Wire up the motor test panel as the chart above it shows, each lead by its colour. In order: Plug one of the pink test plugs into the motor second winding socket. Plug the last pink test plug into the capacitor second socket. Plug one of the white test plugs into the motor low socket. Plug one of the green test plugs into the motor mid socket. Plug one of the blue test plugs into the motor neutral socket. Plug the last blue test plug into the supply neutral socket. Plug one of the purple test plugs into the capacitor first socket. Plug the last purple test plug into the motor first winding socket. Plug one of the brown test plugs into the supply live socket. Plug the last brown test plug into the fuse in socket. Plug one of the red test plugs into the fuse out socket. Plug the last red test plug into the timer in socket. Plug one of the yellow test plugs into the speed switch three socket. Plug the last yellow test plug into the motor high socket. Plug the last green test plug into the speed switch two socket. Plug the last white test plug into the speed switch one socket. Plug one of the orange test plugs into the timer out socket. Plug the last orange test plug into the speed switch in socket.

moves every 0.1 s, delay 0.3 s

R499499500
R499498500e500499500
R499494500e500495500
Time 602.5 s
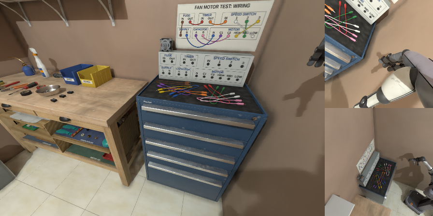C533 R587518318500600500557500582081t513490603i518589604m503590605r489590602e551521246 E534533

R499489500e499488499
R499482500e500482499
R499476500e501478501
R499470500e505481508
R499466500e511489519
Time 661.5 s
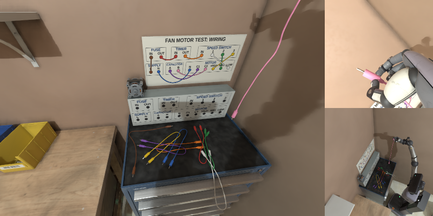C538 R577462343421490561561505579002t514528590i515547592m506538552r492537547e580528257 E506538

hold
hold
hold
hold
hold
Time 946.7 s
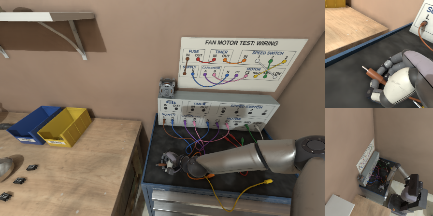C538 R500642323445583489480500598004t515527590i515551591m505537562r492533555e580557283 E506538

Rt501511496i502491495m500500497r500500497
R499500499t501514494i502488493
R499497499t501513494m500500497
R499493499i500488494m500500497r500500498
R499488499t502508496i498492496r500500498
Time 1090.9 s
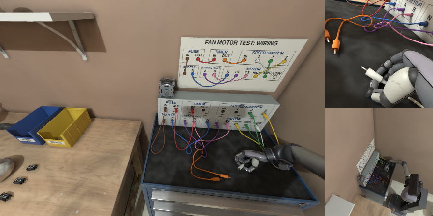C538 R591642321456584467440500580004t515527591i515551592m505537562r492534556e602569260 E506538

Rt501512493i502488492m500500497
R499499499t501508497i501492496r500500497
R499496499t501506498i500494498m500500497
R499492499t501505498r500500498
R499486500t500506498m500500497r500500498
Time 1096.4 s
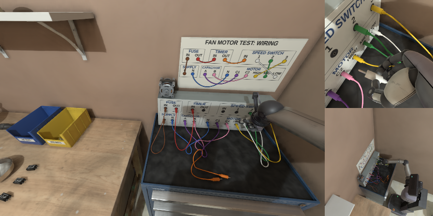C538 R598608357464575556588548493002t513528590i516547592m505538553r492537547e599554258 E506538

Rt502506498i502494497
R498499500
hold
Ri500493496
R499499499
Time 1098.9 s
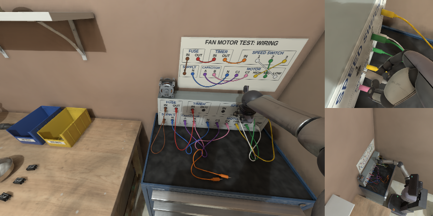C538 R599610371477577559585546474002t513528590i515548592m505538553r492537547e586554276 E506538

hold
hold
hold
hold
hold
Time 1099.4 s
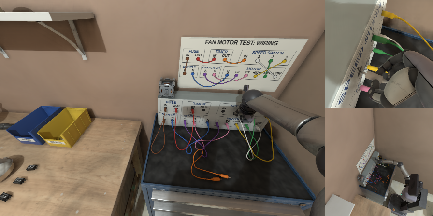C538 R599609371477577559585546473002t513528590i515548592m505538553r492537547e586555277 E506538

hold
R500498499
R501496499
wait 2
R500498501
hold
R499498502501501496500
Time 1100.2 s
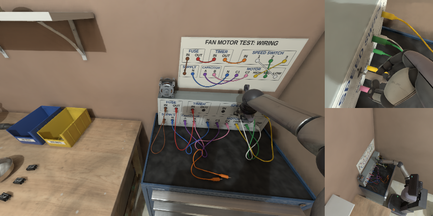C538 R600609371477577559585546474002t513528590i515548592m505538553r492537547e586554276 E506538

R499498503501501492500t503509496i502491495
R498498503502501487500t503510495i502489494
R498498504502501485500t503512495i502488493
R498498504502501483500t503513494i501487492
R497498504501501482500t504514493i500486491
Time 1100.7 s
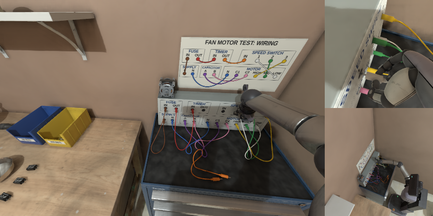C538 R600608372481578560587541473002t513528590i516548592m505538553r492537547e585554277 E506538

R496498504501500482500
R496498504501500482500e488497509
R498499504500500482500
R499499504499500484500
R498499503499500488500
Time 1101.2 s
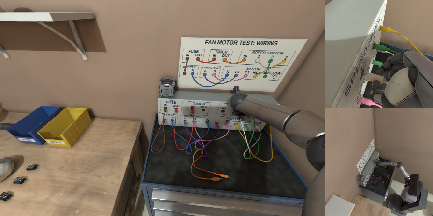C538 R601608373503579561595518473001t511529590i515547592m505538553r492537547e580550280 E506538

hold
hold
hold
R499498504500500505500t505517491i503484490
R499498506501500510500t505518489i504483488
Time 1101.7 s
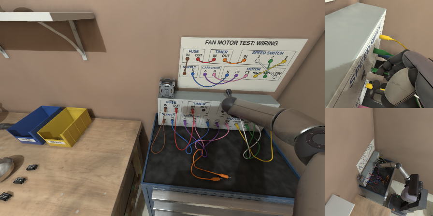C538 R601608373515578560596503472001t511529590i515547592m505538553r492537547e577550282 E506538

R499498507501500516500
R499498507502500519500t506518489i504482487
R499498507502499521500
R499498507503499521500
R499498508503499521500
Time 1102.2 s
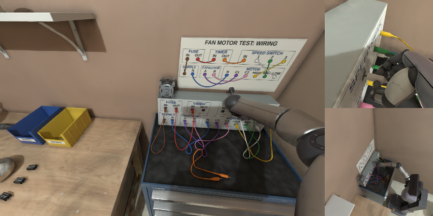C538 R601608374504579561594517472001t510529590i515547592m505538553r492537547e579551282 E506538

R499498508502500518500
R498498508501500506500
R498498509500500493500
R497499509499499483500e489497507
R497499509498499478500
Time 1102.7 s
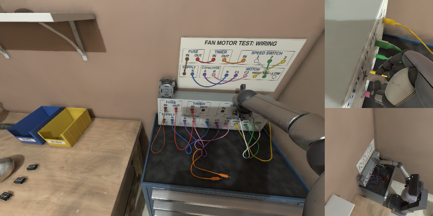C538 R600608375484576563587541473001t510529590i515547592m505538553r492537547e583554280 E506538

R497499510498499477500
R497499510498499477500
R497498510499499483500
hold
hold
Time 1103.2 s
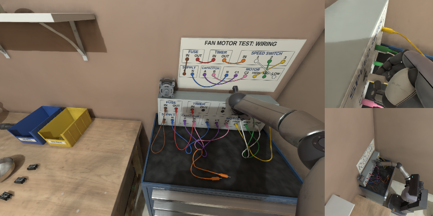C538 R601608375503579561594518472001t509529590i515547592m505538553r492537547e580553283 E506538

hold
hold
R497498508501500507500
R497497508502500515500
R497497508502500521500
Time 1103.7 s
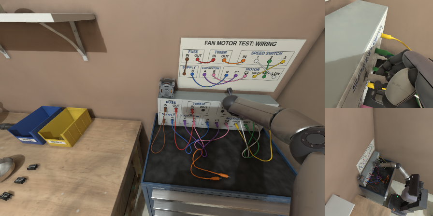C538 R601608376511579560596507472001t509530590i515547592m505538553r492537547e576552285 E506538

R498497508503499523500
R498496509503499524500
R498496509503499521500
R497496509502499509500
R496497509500499494500e495501504
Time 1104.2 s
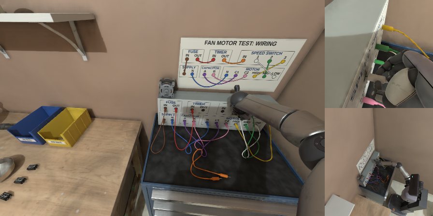C538 R601608375491578562590533472000t509530590i515547592m505538553r492537547e581553282 E506538

R495498509499499483500e489498508
R495498509498499478500
R495499509498499477500
R495500509499499477500
R495500509499499483500
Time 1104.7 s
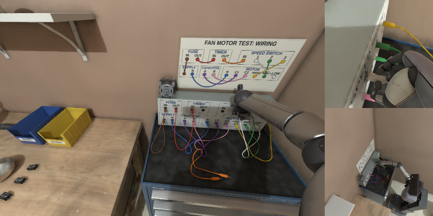C538 R601608376495579562592528472000t509530589i515548592m505538553r492537547e580553282 E506538

hold
hold
hold
R499499507501499507500
R500498506502499515500
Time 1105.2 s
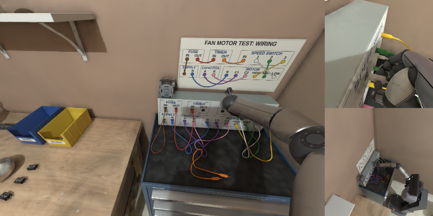C538 R601608376511579560596508472000t509530589i515548592m505538553r492537547e576552285 E506538

R501497506502500521500
R501497507502500523500
R500497507502500523500
R500497507503499521500
R499497508502499509500
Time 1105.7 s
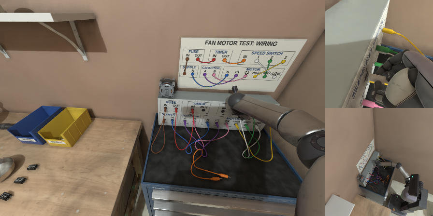C538 R601608375499579561593523472000t509530589i515547592m505538553r492537547e579552283 E506538

R499498508501499494500
R498498508499499483500e489497508
R497499508498499478500
R497499508498500477500
R497500508498500478500
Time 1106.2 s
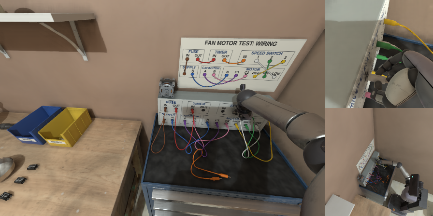C538 R601608376490577562590534473000t509530589i515548592m505538553r492537547e582554282 E506538

R498500507499500484500
hold
R499499507500499496500
hold
hold
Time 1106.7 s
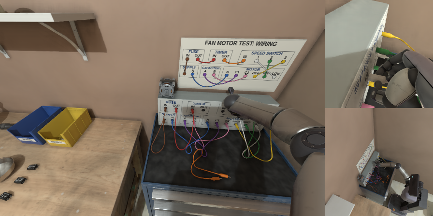C538 R602609376511579560596509472000t509530589i515547592m505538553r492537547e577552285 E506538

hold
R498499501t508516491i504484489m500500501r500499501
R498499496500499500500t507508496i502492494m500499504r500498504
R498500494501495500500t505499500i500503498m500498507r500498506
R498500495503491499500t504495501i499507500m500500505r500500506
R498500496504487499500t504495501i498507500m500501504r500499506
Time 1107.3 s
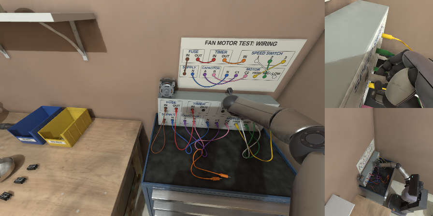C538 R601608375511579560596508472000t509530590i515547592m505538553r492536547e576551284 E506538

R499500496504486499500t503495501i499506501m500500504r500499505
R499500497503490500500t501498500i500502500
Ri500499500
R499500499501498500500t499501500
Ri500499500r500500499
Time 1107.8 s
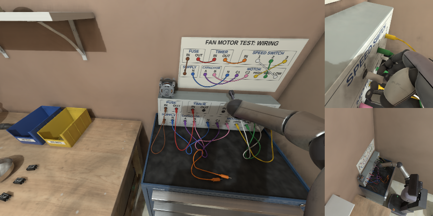C538 R601609373503576565599507487010t515524591i514556592m506537561r492534556e582548277 E506538

hold
hold
Rm499501501
hold
hold
Rt500504500i500495500
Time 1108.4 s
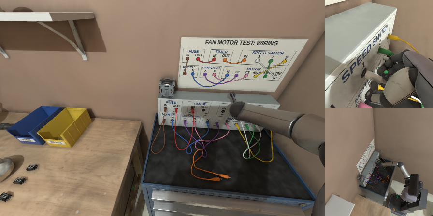C538 R601609373501575566599508490008t514525591i515554592m505537562r492534556e582548276 E506538

hold
Ri501495500m501500500
Rt501500500i501495500
Rt501497500i501495500
Rt501503498i501495498r500500499
Rt501512494i502489493m500500498r500500498
Rt502519490i503484489m500500497r500500497
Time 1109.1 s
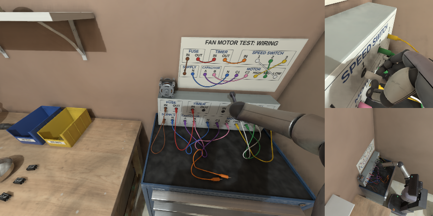C538 R601609373501575566599508490003t515527591i515549592m506537562r492533556e582548276 E506538

Rt502518490i503483488
Rt502516492i503485491m500500497r500500498
Rt501511495i502489494r500500498
Rt501508496i502491495m500500497r500500498
Rr500500498
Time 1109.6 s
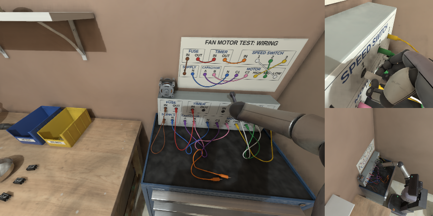C538 R601609373501575566599508490002t515528590i516547592m506537560r492534553e582548276 E506538

Rt501510495i502490494m500500497r500500498
Rt501512494i500488492r500500498
Rt501514492i498486490m500500498r500501498
Rt502515491i498485489m500500498
Rt503516491i501483488m500501498r500501499
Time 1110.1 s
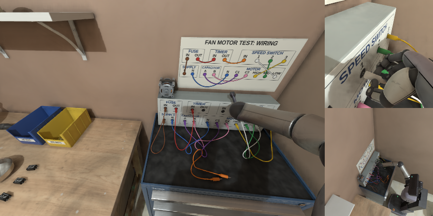C538 R601609373501575566599508490002t515528591i520548593m506537556r492534550e582548276 E506538

R498500500t504517490i503482487r500501499
R498499501
R498499503
R498499504r499501499
R498499505500500502500
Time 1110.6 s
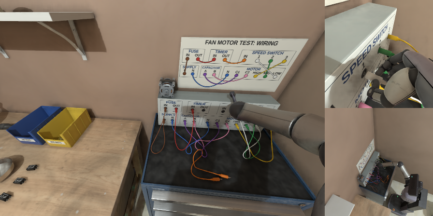C538 R601609373501575566599508490002t514529590i516548592m506538553r492535548e582548276 E506538

R498498506501500507500
R498498507501500513500e509508496
R499498507502500517500
R499498508502499520500
R499498508503499521500
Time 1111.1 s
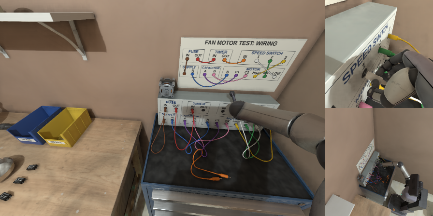C538 R601609374499575566599510490002t514529590i515548592m506538553r491536547e582549278 E506538

R498498508503499521500
R498499508503500521500
R498498508502500513500
R497499508500499500500
R496499507499499487500
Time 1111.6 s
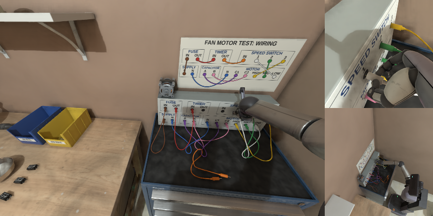C538 R600608375480571568593536490002t513529590i515548592m506538553r491536547e587552275 E506538

R496498506498499479500
R496498506498500477500e484492512
R496498506498500476500
R496498506499500480500
hold
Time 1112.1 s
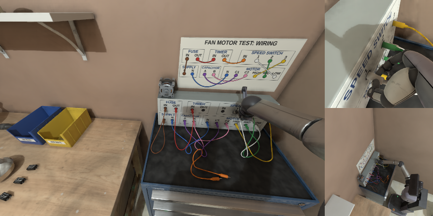C538 R600608376480571568593536490002t514529590i515548593m506538553r491536547e586552276 E506538

R497498506500499494500
hold
hold
R497498501t503513494i503486491
R496498496t501504498i501495497
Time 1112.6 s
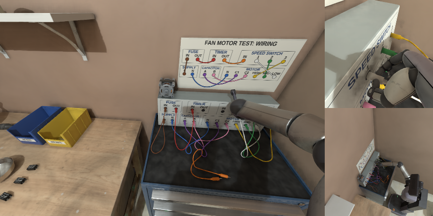C538 R601609376498575566599513489001t514529590i515548593m506538553r491536547e582550279 E506538

R496497494t500499500i500501500
R496495492t500497500i500502500
R497490492t500496500i500503500
R497485491500499500500t499495500i499503499
R497483484499495499500t500498500
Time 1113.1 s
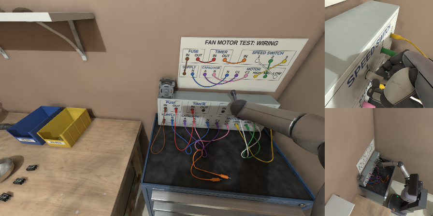C538 R600608374498575566599512490003t514529590i515550593m506538553r491536547e582549276 E506538

R495484476497490499500i499503499m500499502r500499502
R493489471496484498500m500499505r500499504
R492493471496479498500t501500501i500501500m500498506r500499504
R491497474496477497500m500499506r501499505e525502464
R491499476495476497500i500499500m500500505r501499504
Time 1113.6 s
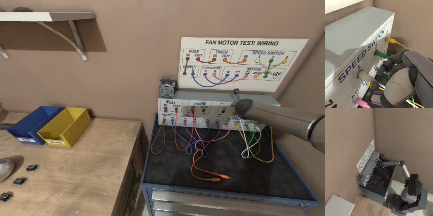C538 R599603368494576564599511497008t514525590i514554592m506537554r491536548e586545270 E506538

R491500478495476497500r500499504
R492501479495476496500
R491501480496476496500
R491502480497476496500r500500501
R491502481497476496500
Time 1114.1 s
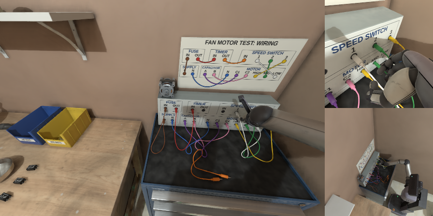C538 R595602357476581553594507532008t515525591i514554592m506536562r491534555e596545254 E506538

R491503481497477495500
R491503482497477495500
R490504482498476495500
R490504482498476495500e512520480
R490504483498476495500e513527482
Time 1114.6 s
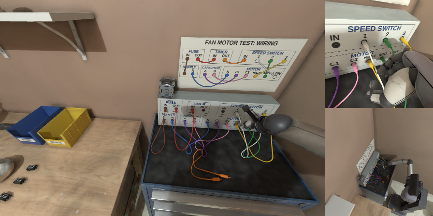C538 R592604349466585541581504559008t515525591i514554592m506536562r491534556e601549246 E506538

R490504483498476495500e513534484
R490504484498476495500e512537486
R490504485498476495500e509535490
R490504485498476495500e507531490
R491505485499476495500e504523494
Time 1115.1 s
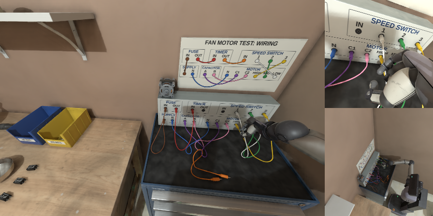C538 R588606341461589526556501583008t515525591i514554592m506536562r491534556e606558238 E506538

R491505485499476495500e503517493
R491505486499476495500
R490505486499476495500
R489505487499476495500
R489505488499476495500
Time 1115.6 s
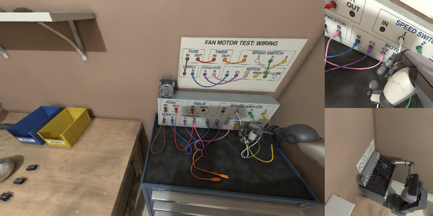C538 R584608334462592509522500598008t515525591i514554592m506536562r491534556e609570234 E506538

R489505489498476494500
R489505489498476494500
R489505489499476494500
R490505490499477495500
R493503493500484497500
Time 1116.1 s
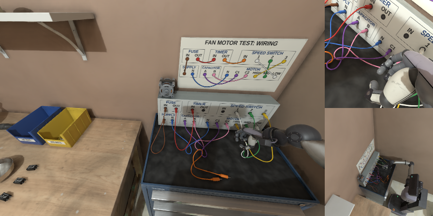C538 R580610329468595496491501600008t515525591i514554592m506536562r491534556e609570234 E506538

R496501496500491498500
hold
hold
hold
R495502497499493498500
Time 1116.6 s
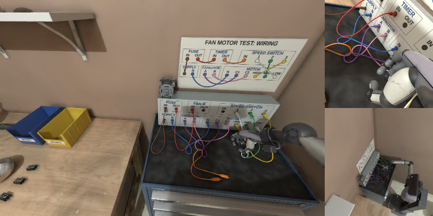C538 R578612326475596488467503594008t515525591i514554592m506536562r491534556e608568236 E506538

R492504495499485496500
R490505493499479494500
R489506493499477494500
R489506492500476494500
R489506492500476494500
R489506493500476493500
